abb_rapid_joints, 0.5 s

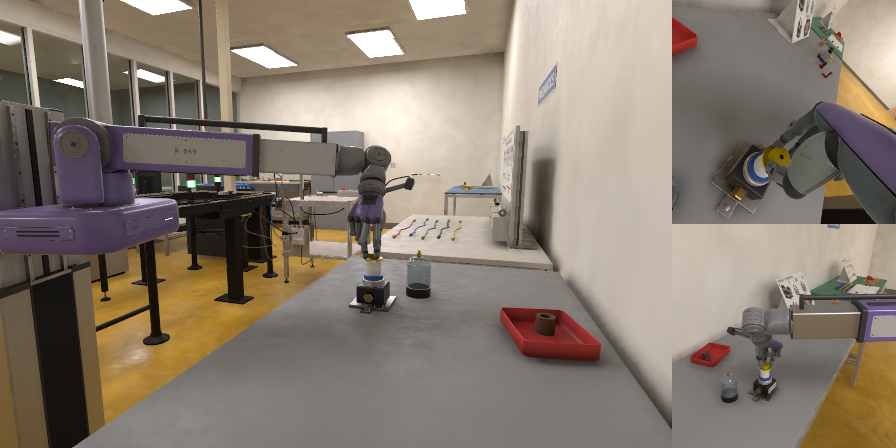R joints -13 87 160 -34 -101 112, 670 29 122, 1 0 -100, -20 -98 -1, 18, tips 19 31 121, 24 63 122, -1 64 122, -8 29 64, -17 31 56. Torso joints 711. Base. Camera 642 -842 312, -7 99 -14, 100 7 -1
MoveAbsJ [-12.6,86.7,159.5,-34.0,-100.8,112.2], vmax, fine, tool0;
g_MoveTo 17.7;
Set_thumb [19.1,31.0,121.0];
Set_index [23.7,63.5,122.4];
Set_middle [-1.4,63.8,121.9];
Set_ring [-7.7,29.1,64.5];
Set_little [-16.6,31.1,56.4];
Set_torso [710.7];
Set_base [0.0,0.0,0.0];

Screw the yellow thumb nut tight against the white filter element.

MoveAbsJ [-10.7,87.0,203.5,-26.5,-113.2,131.9], vmax, fine, tool0;
g_MoveTo 5.7;
Set_thumb [15.7,50.7,113.5];
Set_index [21.9,54.1,119.8];
Set_middle [6.1,52.3,116.6];
Set_ring [-7.9,28.8,63.3];
Set_little [-15.9,30.7,57.2];
